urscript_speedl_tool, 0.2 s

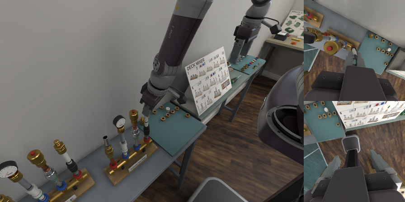R 373 294 637, 0 100 0, 72 0 69, 94. L -12 425 435, -25 96 15, 52 0 85, 14. Base. Camera 677, 1 65 76, 100 -1 0

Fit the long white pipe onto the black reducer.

speedl(in_tool([0.000, 0.000, 0.000, 0.00, 0.00, 0.00]), a=5) # right
rq_move(0) # right
speedl(in_tool([-0.004, -0.001, 0.018, 0.00, 0.00, 0.00]), a=5) # left
rq_move(255) # left
set_base([0.000, 0.000, 0.00])
